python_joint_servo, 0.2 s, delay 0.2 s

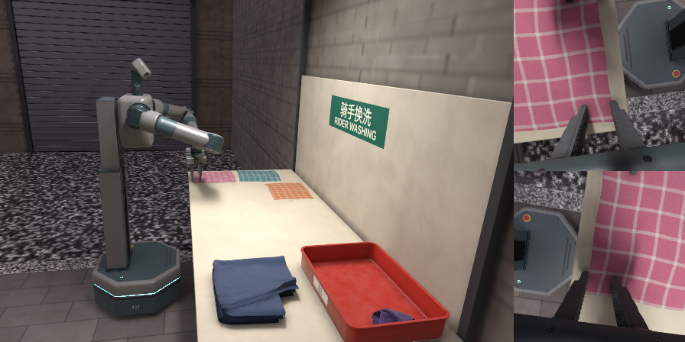R joints 74 17 -107 122 -117 73 19, 393 21 15, -1 13 -99, 100 1 0, 39. L joints 73 53 -108 133 -119 68 -5, 395 218 15, 0 -12 -99, -100 0 0, 39. Torso joints 751. Base. Camera 304 -2272 775, 20 94 -29, 98 -20 4
right.servo_j([1.293, 0.296, -1.867, 2.124, -2.043, 1.282, 0.333])
right.gripper.move(0.039)
left.servo_j([1.276, 0.934, -1.879, 2.323, -2.080, 1.193, -0.083])
left.gripper.move(0.039)
torso.move(0.751)
base.move(0.000, 0.000, 0.000)

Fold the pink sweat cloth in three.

right.servo_j([1.288, 0.296, -1.868, 2.115, -2.046, 1.280, 0.334])
right.gripper.move(0.031)
left.servo_j([1.270, 0.930, -1.879, 2.309, -2.081, 1.186, -0.091])
left.gripper.move(0.033)
